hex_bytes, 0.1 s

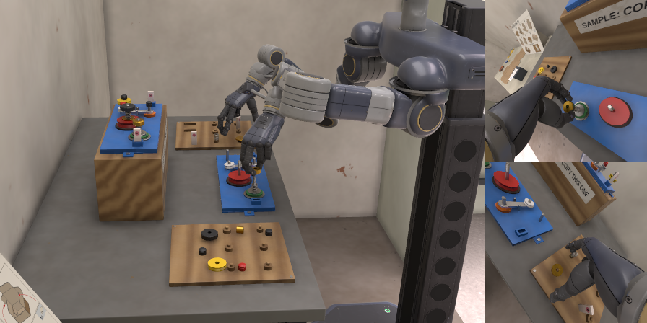R 5 648 1743, 0 100 0, -87 0 -50, 96, tips 15 -12 123, 23 106 124, 6 106 125, -10 40 66, -21 39 59. L 41 617 1375, 0 100 0, 58 0 81, 21, tips 15 -28 124, 24 -63 126, 7 -64 125, -10 -43 56, -22 -42 51. Base. Camera 693, 1 40 92, 100 -2 0

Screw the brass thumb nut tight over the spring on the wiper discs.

8057FF80580180280E18380086F80E8007A68058007B28018008008008008008007FC7F88247FF7FE7F2F10800800800800800800800800800800800800800800800800800800
